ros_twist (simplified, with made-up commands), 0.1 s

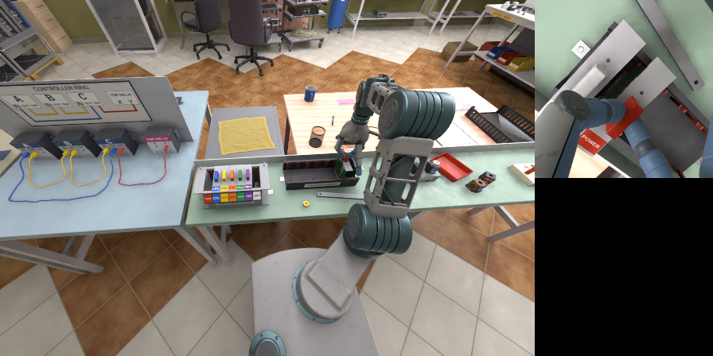R 530 -238 147, -14 0 -99, 3 100 0, 5, tips 0 -11 156, 119 0 142, 0 13 157, -119 0 142. Base. Camera 13 155 738, 59 -6 -81, -10 -99 0

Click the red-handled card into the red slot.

twist: {linear: {x: -0.001, y: 0.000, z: 0.111}, angular: {x: 0.00, y: 0.00, z: 0.00}}
gripper: {position: 0.000}
thumb: {thumb_x: 0.000, thumb_y: 0.000, thumb_z: 0.000}
index: {index_x: -0.022, index_y: 0.000, index_z: 0.015}
middle: {middle_x: 0.000, middle_y: 0.000, middle_z: 0.000}
ring: {ring_x: 0.023, ring_y: 0.000, ring_z: 0.015}
cmd_vel: {linear: {x: 0.000, y: 0.000}, angular: {z: 0.00}}
